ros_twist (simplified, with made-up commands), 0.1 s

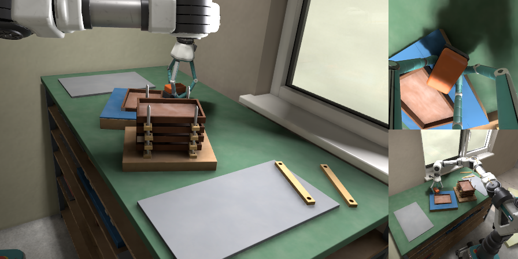R 414 -623 856, 6 9 -99, -90 -44 -9, 37, tips 0 -40 199, 6 17 194, -5 17 194. Base. Camera -738 -484 1290, 88 -17 -44, -15 -99 8

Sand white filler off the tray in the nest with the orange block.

twist: {linear: {x: 0.109, y: 0.000, z: 0.006}, angular: {x: 0.00, y: 0.00, z: 0.00}}
gripper: {position: 0.022}
thumb: {thumb_x: 0.000, thumb_y: 0.000, thumb_z: 0.000}
index: {index_x: 0.000, index_y: 0.000, index_z: 0.000}
middle: {middle_x: 0.000, middle_y: 0.000, middle_z: 0.000}
cmd_vel: {linear: {x: 0.000, y: 0.000}, angular: {z: 0.00}}
